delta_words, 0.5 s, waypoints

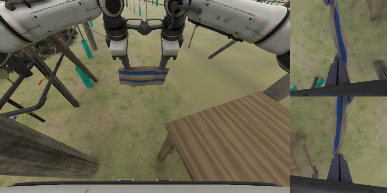R 84 261 422, 0 94 34, 0 -34 94, 2. L -88 260 421, 0 94 34, 0 34 -94, 2. Base. Head 0 49. Camera 472, 0 75 66, 100 0 0

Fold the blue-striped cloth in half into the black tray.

R right 0 tipaway 0 close 2 L right 0 tipaway 0 close 2 B489498624 E500500
